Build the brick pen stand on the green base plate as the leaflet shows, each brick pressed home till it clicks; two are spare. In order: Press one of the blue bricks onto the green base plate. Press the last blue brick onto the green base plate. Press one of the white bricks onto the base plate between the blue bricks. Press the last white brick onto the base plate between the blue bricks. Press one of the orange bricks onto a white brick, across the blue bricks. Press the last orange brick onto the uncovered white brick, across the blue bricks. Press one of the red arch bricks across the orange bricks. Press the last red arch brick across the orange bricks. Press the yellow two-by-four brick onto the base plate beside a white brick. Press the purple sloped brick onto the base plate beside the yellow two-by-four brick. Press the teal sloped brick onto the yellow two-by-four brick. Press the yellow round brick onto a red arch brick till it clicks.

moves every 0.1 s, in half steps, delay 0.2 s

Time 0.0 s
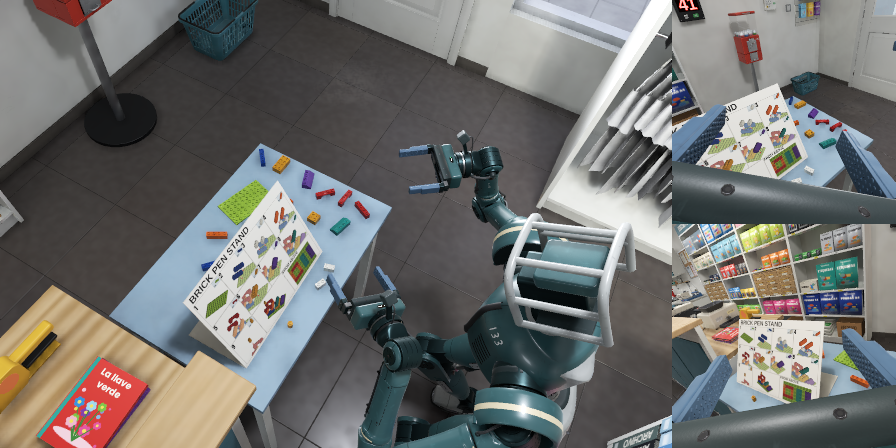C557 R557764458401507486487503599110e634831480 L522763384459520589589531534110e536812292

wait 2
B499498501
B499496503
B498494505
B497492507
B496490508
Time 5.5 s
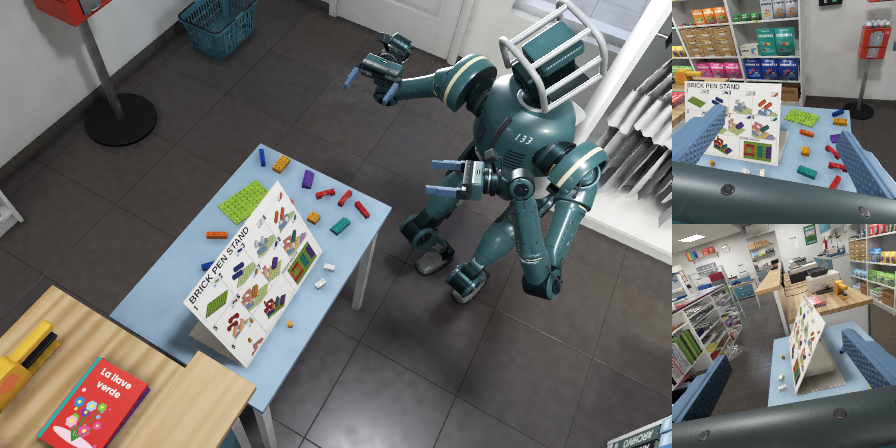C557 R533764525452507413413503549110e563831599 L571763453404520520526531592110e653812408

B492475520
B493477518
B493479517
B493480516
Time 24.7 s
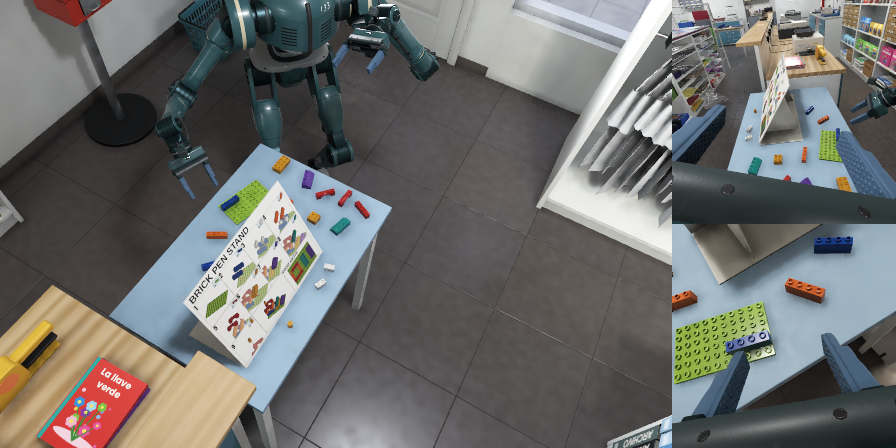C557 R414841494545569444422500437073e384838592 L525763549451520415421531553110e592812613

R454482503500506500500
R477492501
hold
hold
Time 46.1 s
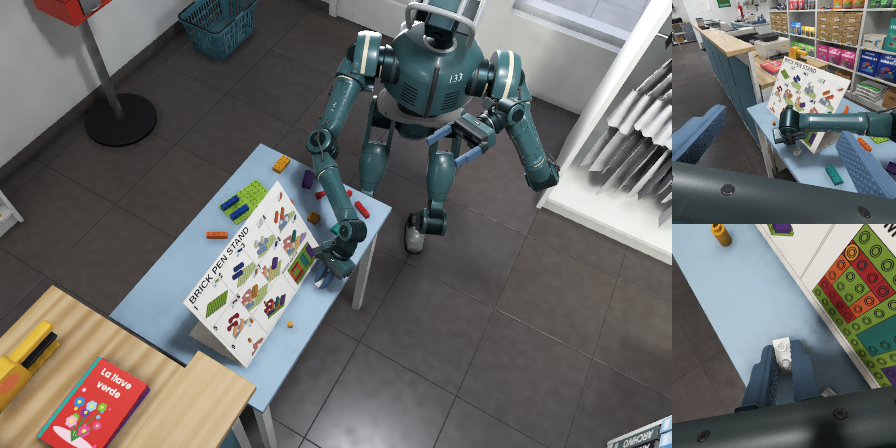C557 R507858424462587468436500577014e506807514 L582763472417520448455531584110e671812497

R513408546503468497500
R517416564503466497500
R520428577503466497500
R522436588503466497500
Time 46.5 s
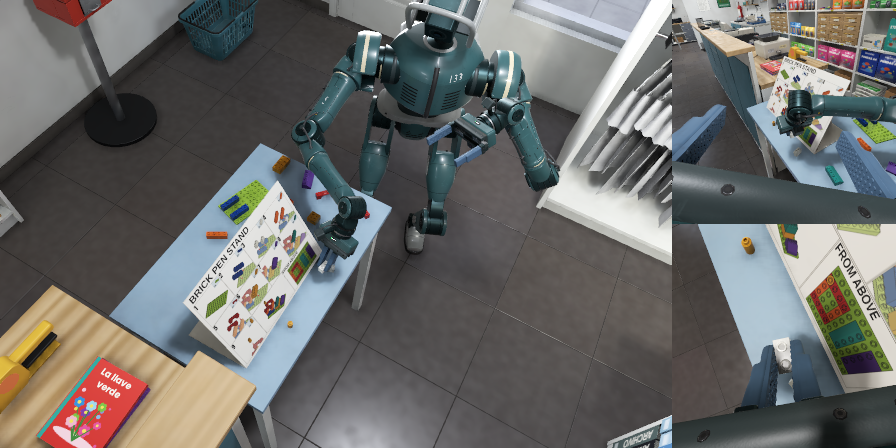C557 R509839431470588462422500563014e495803518 L582763473417520449456531584110e671812497

R525442592504466499500
R524446594504466499500
R520448597504466499500
R509452599502466499500
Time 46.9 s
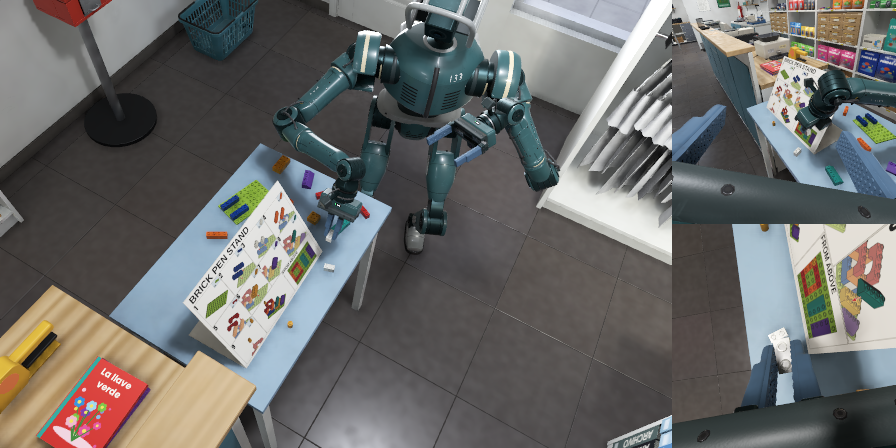C557 R513828447479588458411500545014e481800528 L582763473417520449456531584110e671812497

R489456598502468499500
R467464593502468499500
R441476580502468499500
R420488567502468499500
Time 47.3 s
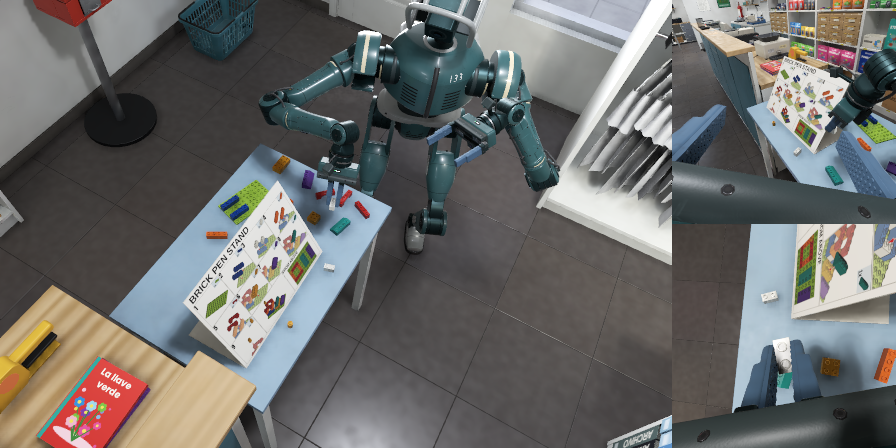C557 R513816470491589455402500519014e470797541 L582763472417520449456531584110e672812497

R404500547502468499500
R398510531500468498500
R395518516498468500500
R393522509498470501500
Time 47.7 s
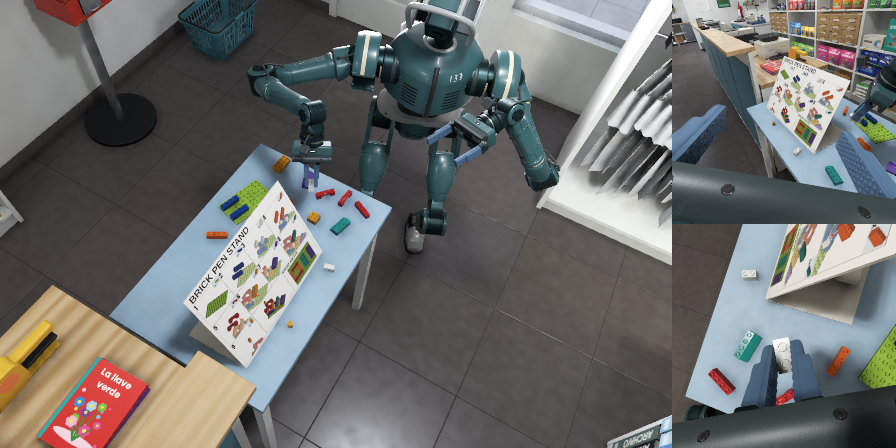C557 R496815483502589455400500496014e459792565 L582763473417520449456531584110e671812497

R396524506498470501500
R396524506498470500500
R394524505498470500500
R394526503498470500500
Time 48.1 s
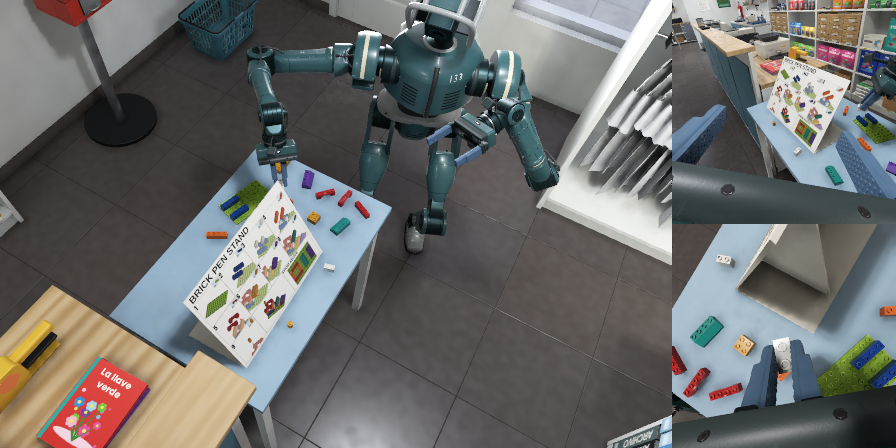C557 R474819484512589456404500473014e456788580 L582763472417520448455531584110e671812497

R396532504498470501500
R402540505498470501500
R408552505498470500500
R417564503498472500500
